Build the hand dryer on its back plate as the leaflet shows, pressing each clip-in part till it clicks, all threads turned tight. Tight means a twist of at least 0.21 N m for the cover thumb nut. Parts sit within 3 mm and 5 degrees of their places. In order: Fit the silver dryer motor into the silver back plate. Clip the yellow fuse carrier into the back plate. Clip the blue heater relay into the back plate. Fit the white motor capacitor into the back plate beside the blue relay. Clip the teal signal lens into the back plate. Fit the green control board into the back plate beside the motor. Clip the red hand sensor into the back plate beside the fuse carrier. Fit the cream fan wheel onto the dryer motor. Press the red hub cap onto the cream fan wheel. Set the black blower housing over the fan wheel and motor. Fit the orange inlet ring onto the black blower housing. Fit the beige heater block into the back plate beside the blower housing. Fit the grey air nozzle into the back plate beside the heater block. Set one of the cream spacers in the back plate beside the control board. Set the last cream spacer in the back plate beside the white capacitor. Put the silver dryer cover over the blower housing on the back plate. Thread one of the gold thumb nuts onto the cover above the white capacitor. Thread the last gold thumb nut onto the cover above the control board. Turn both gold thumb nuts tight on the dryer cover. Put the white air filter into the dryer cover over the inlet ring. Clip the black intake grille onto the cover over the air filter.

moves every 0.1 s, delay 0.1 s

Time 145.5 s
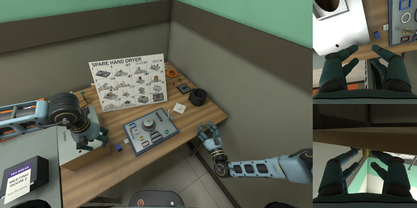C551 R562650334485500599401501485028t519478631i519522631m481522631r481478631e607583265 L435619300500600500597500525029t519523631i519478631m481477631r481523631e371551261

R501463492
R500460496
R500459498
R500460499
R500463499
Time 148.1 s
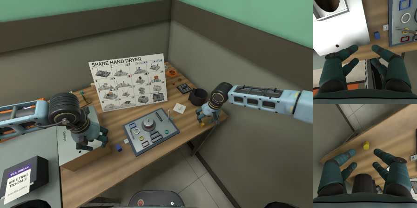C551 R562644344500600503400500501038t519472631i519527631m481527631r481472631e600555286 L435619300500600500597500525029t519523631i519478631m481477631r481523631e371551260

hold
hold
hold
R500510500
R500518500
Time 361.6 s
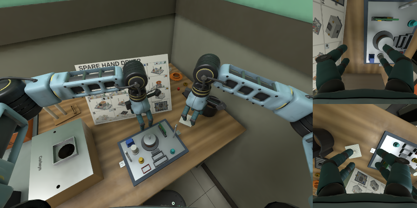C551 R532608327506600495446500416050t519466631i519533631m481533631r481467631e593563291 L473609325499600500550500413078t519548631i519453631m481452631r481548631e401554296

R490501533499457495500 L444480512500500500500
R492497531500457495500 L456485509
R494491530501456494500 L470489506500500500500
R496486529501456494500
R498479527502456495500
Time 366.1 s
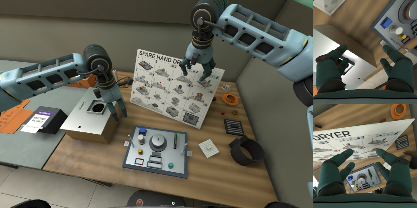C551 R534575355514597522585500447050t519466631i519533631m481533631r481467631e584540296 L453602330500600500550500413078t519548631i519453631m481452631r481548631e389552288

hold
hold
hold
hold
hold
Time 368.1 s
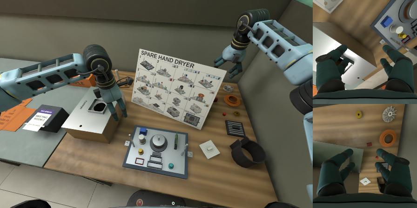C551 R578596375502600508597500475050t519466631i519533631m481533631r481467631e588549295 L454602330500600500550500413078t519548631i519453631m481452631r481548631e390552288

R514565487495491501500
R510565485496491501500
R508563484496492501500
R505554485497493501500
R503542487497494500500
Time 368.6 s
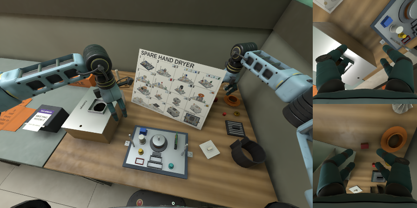C551 R583622370500600501599500487050t519466631i519533631m481533631r481467631e590559293 L453602330500600500550500413078t519548631i519453631m481452631r481548631e390552288

R501526491
hold
hold
hold
hold
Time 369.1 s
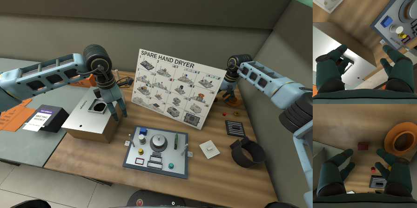C551 R583628368500600500600500490050t519466631i519533631m481533631r481467631e591562293 L454602330500600500550500413078t519548631i519453631m481452631r481548631e390552288

R500499499
hold
R499503500
R496511501501499500500
R495518501501498500500
R496520500
R498516499
R499510499
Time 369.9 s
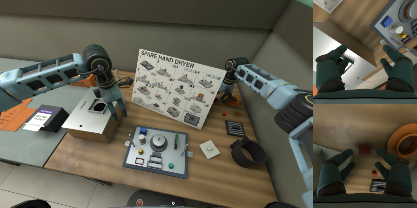C551 R582634369500600500600500492050t519466631i519533631m481533631r481467631e588565293 L454602330500600500550500413078t519548631i519453631m481452631r481548631e390552288

hold
hold
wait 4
R499498498
hold
hold
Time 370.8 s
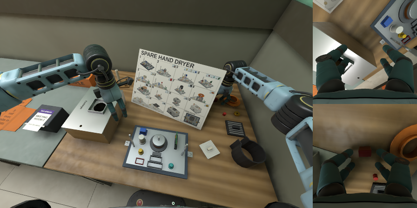C551 R582635369500600501600500492050t519466631i519533631m481533631r481467631e588565293 L454602330500600500550500413078t519548631i519453631m481452631r481548631e390552288

hold
Rt500506500i500494500m500494500r500506500
Rt500512500i500488500m500488500r500512500
Rt500512500i500488500m500488500r500512500
Rt500513500i500488500m500488500r500512500
Rt500513500i500488500m500488500r500512500
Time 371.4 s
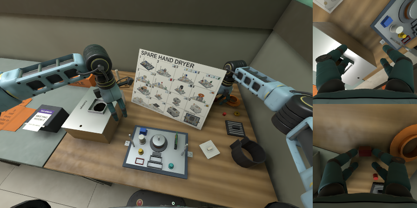C551 R582635369500600501600500492026t519479631i519522631m481522631r481478631e588565293 L454602330500600500550500413078t519548631i519453631m481452631r481548631e390552288

Rt500501500i500496500m500496500r500504500
Rt500515492i500474488m500478490r500522489
Rt500530481i500454467m500461471r500539470
Rt500539471i500447449m500455455r500545454
Rt500538473i500448451m500464464r500536464
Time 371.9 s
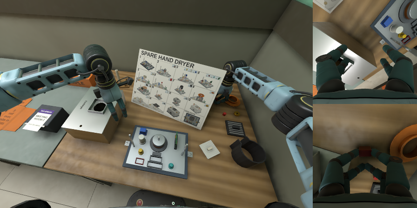C551 R582635369500600501600500492020t519483630i519519631m481505625r481496625e588565293 L454602330500600500550500413078t519548631i519453631m481452631r481548631e390552288

Rt500539473i500447449m500463463r500537464
hold
hold
R499484498
R499467498
R497445497
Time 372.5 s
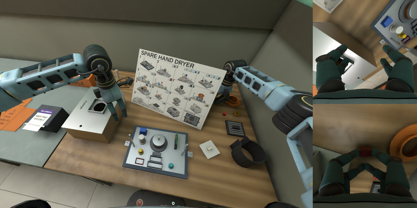C551 R582632369500600501600500492020t519483629i519520631m481505625r481496625e589564293 L454602330500600500550500413078t519548631i519453631m481452631r481548631e390552288

R496431495
R494421494
R494418493
R494417493
R494416493
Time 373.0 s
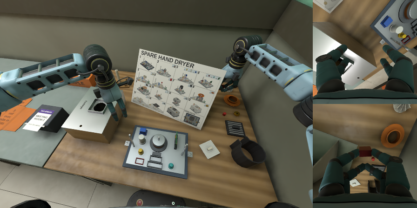C551 R580603368500600501600500492020t519483629i519520631m481505625r481496625e594552291 L454602330500600500550500413078t519548631i519453631m481452631r481548631e390552288

R493416493
R491417492
R487423489499501500500
R481432483t500538475i500447448
R469447473e499473495
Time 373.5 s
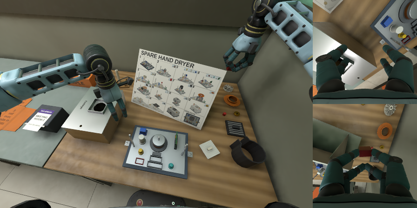C551 R576571365500600501600500491020t519483629i519520631m481505625r481496625e591540292 L454602330500600500550500413078t519548631i519453631m481452631r481548631e390552288

R457464463499501500500e508473487
R448485455e514478483
R443503450499502501500e515488485
R441520449
R442531449499502501500
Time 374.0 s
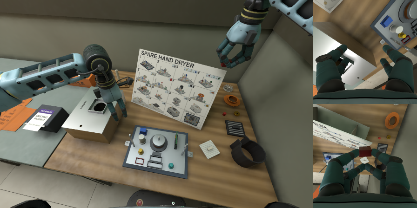C551 R557565349501600501599500490020t519483629i519519631m481505625r481496625e596532287 L454602330500600500550500413078t519548631i519453631m481452631r481548631e390552288

R442537450
R443539451499502501500
R442540450
R442540450
R442540450498501501500
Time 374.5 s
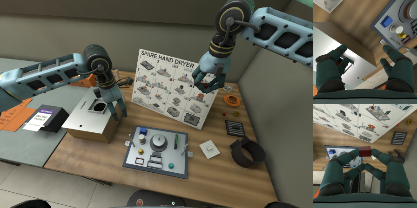C551 R534579330501600501599499488020t519483629i519519631m481505625r481496625e597536287 L454602330500600500550500413078t519548631i519453631m481452631r481548631e390552288

R443540451498502501500e478507518
R443540451i500447447r500537463e473506520
R443540451
R443540450499501502500
R443540450500502502500
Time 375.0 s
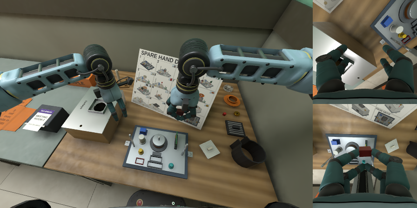C551 R512595312501600500599499486020t519483629i519519631m481505625r481496625e586539295 L454602330500600500550500413078t519548631i519453631m481452631r481548631e390552288

R443540451
R443541451500502501500
R444542452
R445544453499501501500
R449547456
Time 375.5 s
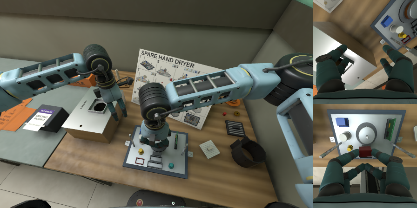C551 R490611294501600501599499484020t519483629i519519631m481505625r481496625e564545304 L454602330500600500550500413078t519548631i519453631m481452631r481548631e390552288

R456548460499501502500
R468544469
R479536479500501502500
R490524489
hold
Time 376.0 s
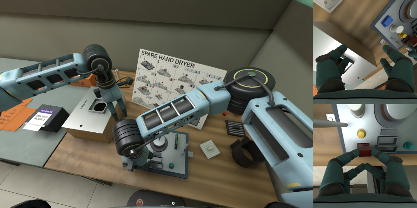C551 R477627283500600500598500482020t519483629i519519631m481505625r481496625e548554304 L454602330500600500550500413078t519548631i519453631m481452631r481548631e390552288

Rt500538476i500447446
R500501498
hold
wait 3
R502500500
hold
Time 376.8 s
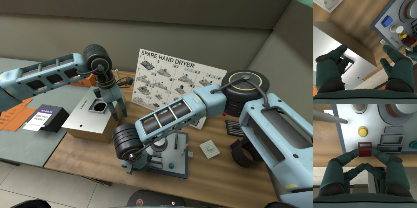C551 R477628282500600500598500482020t519483630i519519631m481505625r481496625e548555304 L454602330500600500550500413078t519548631i519453631m481452631r481548631e390552288

hold
R501500499
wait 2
R500501499500500498500
R499503500501501496500
R499504500502501495500
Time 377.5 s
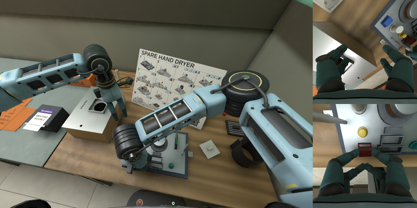C551 R477629282501600500598499482020t519483630i519519631m481505625r481496625e547555304 L454602330500600500550500413078t519548631i519453631m481452631r481548631e390552288

R499505500i500447445
R500505499501501498500
R501506499
R502505499
hold
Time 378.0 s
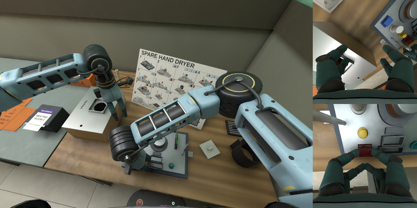C551 R476631283505600501598496481020t519483630i519519631m481505625r481496625e544555304 L454602330500600500550500413078t519548631i519453631m481452631r481548631e390552288

hold
hold
hold
R501504499
R501508499
R500510499
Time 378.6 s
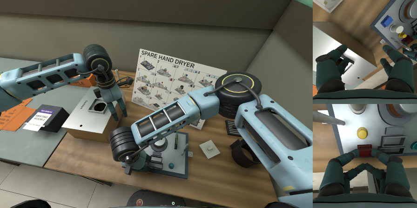C551 R476632283505600501598496481020t519483630i519519631m481505625r481496625e544556304 L454602330500600500550500413078t519548631i519453631m481452631r481548631e390552288

R501512499t500538477i500447444
R501514499t500539473i500447450
R501514499
R501513499
R502512499
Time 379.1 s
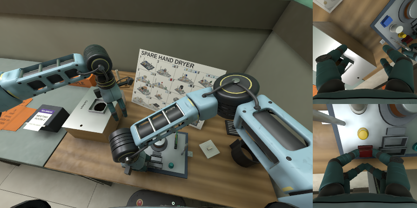C550 R476633284505600503598496481020t519484629i519521631m481505625r481496625e543556304 L454602331500600500550500413078t519548631i519453631m481452631r481548631e390552289

R502507499
R503502498
R503499498
R502498498
R502498498
hold
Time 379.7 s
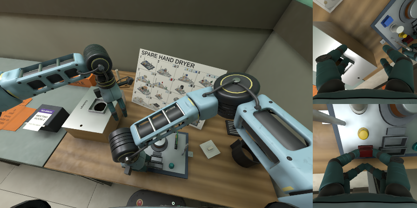C551 R476633283505600502598496481020t519484629i519521631m481505625r481496625e544556303 L454602330500600500550500413078t519548631i519453631m481452631r481548631e391552288

hold
hold
hold
R502498498
hold
hold
hold
R501499499
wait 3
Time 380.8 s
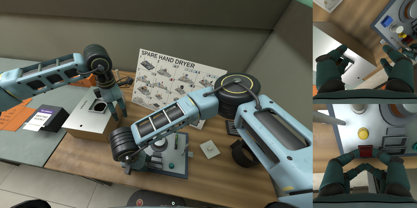C551 R476633283505600501598496481020t519484629i519521631m481505625r481496625e544556304 L454602330500600500550500413078t519548631i519453631m481452631r481548631e390552288

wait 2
Rm500464463r500536463
Rm500465463r500535463
Rt500529484i500455470m500473477r500527477
Rt500509497i500484495m500493495r500507495
R502498498t500499500i500501500m500505500r500495500
Rt500497500i500503500m500507501r500493501
Rt500495499i500505499m500510501r500490501
Rt500490501i500509500m500517504r500482504
Rt500488501i500506500m500517504r500483504
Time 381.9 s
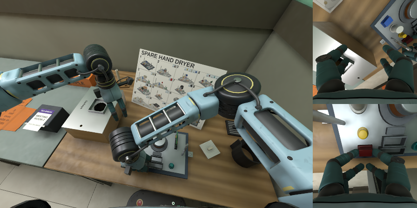C551 R476632283505600501598496481029t519479629i519525631m481513626r481488626e544556304 L454602330500600500550500413078t519548631i519453631m481452631r481548631e390552288

Rt500494502i500502500m500513504r500486504
Rm500508502
hold
R501499499r500498501
hold
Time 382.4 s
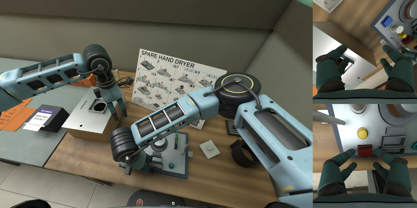C551 R476632283505600501598496481041t519471631i519529631m481529631r481471631e544556304 L454602330500600500550500413078t519548631i519453631m481452631r481548631e390552288

R502496500
R505486502501500503500
R511476505501500504500m500499500r500501500
R523468512
R536464520500499502500
R547463527499499501500
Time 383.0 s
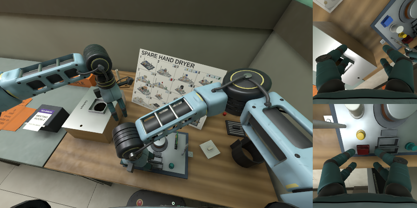C551 R480625285501600502598499481041t519471631i519529631m481529631r481471631e553551305 L454602330500600500550500413078t519548631i519453631m481452631r481548631e390552288

R553463531
R557464532
R557466532
R553472530
R549481528499499499500
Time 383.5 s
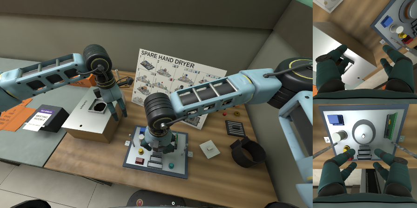C551 R501611297500600501598501482041t519471631i519529631m481528631r481471631e579544300 L454602330500600500550500413078t519548631i519453631m481452631r481548631e390552288

R542499524
R536514521
R527524516
R520524511
R512516506
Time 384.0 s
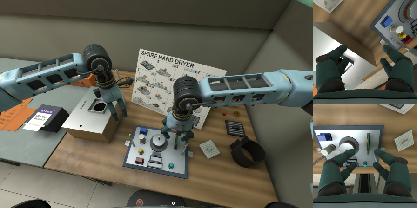C551 R516612307500600500598500483041t519471631i519529631m481528631r481471631e591546294 L454602330500600500550500413078t519548631i519453631m481452631r481548631e390552288

R506508502500500500500
hold
hold
R500500499
hold
R499506499
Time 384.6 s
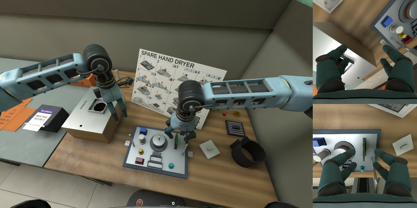C551 R518616308500600500598500483041t519471631i519529631m481528631r481471631e592547293 L454602330500600500550500413078t519548631i519453631m481452631r481548631e390552288

R497515500
R497523500
R497526500
R500521499
R504513498
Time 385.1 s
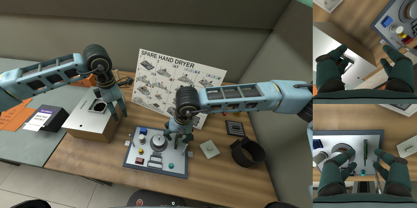C551 R517623308500600500598500483041t519471631i519529631m481528631r481471631e590551294 L454602330500600500550500413078t519548631i519453631m481452631r481548631e390552288

R508506498
R510501497
R509500497e507496496
R508499498
R506499499
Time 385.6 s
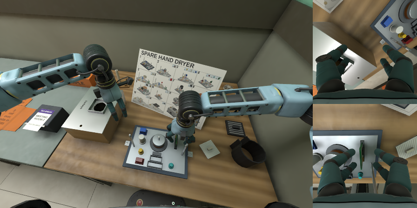C551 R520625308500600500598500483041t519471631i519529631m481528631r481471631e593551293 L454602330500600500550500413078t519548631i519453631m481452631r481548631e390552288

R505500498
R505500498
R505500498
hold
R503499499
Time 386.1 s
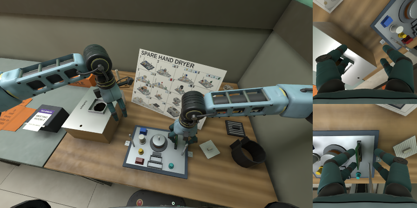C551 R522625307500600500598500482041t519471631i519529631m481528631r481471631e594550291 L454602330500600500550500413078t519548631i519453631m481452631r481548631e390552288

hold
hold
R500500499
R499500499
R495500499
R491499500
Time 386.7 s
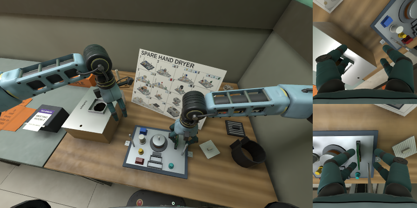C551 R522625307500600500598500483041t519471631i519529631m481528631r481471631e594550292 L454602330500600500550500413078t519548631i519453631m481452631r481548631e390552288

R489495501
R490488501
R492483500
R496482500
R498485499
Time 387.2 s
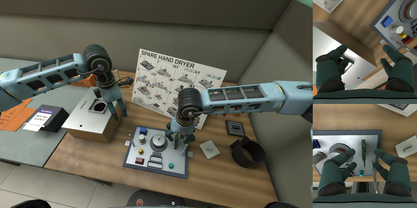C551 R518621308500600500598500483041t519471631i519529631m481528631r481471631e592549293 L454602330500600500550500413078t519548631i519453631m481452631r481548631e390552288

R500491499
hold
hold
hold
R498488506t500493500i500507500m500508500r500493500
R497475514t500486500i500514500m500515500r500486500
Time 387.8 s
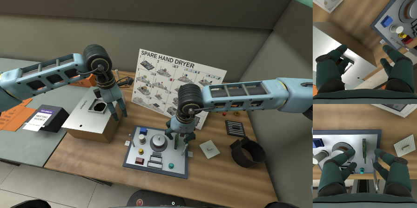C551 R518618308500600500598500483041t519471631i519529631m481528631r481471631e592548293 L454602330500600500550500413078t519548631i519453631m481452631r481548631e390552288

R495460524500499500500t500487500
R495452531500498500500m500509500
R496447535501497500500
R499445536501496500500i500502500r500498500
R503444536501494500500
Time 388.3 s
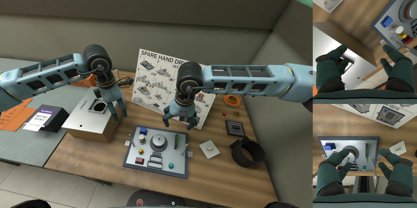C551 R517602319500600500599500484068t519457631i519542631m481542631r481458631e589541294 L454602330500600500550500413078t519548631i519453631m481452631r481548631e390552288

R506444535501493500500
R511444533501492500500e493479499
R516444531501490500500e495478497
R524446527501488500500
R529449523501487500500
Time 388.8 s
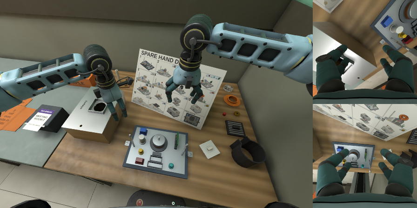C551 R520580333500600501600500495069t519457631i519543631m481543631r481458631e586533294 L454602330500600500550500413078t519548631i519453631m481452631r481548631e390552288

R530457517501487500500
R527468511502489499500
R519480505501492499500
hold
hold
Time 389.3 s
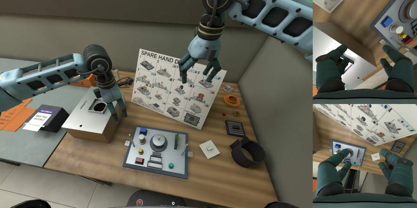C551 R530566339500600502599500511069t519457631i519543631m481543631r481458631e589529291 L454602330500600500550500413078t519548631i519453631m481452631r481548631e390552288

hold
hold
B501500501
B507500505
B518500514
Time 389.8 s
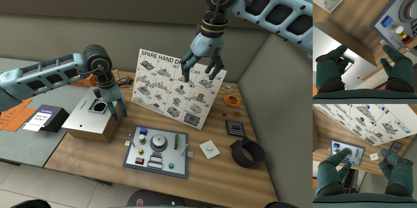C550 R531565339500600502599500511069t519457631i519543631m481543631r481458631e589529292 L454602330500600500550500413078t519548631i519453631m481452631r481548631e390552289

B530500524
B540500532
B545500536
B546500537
B541501533
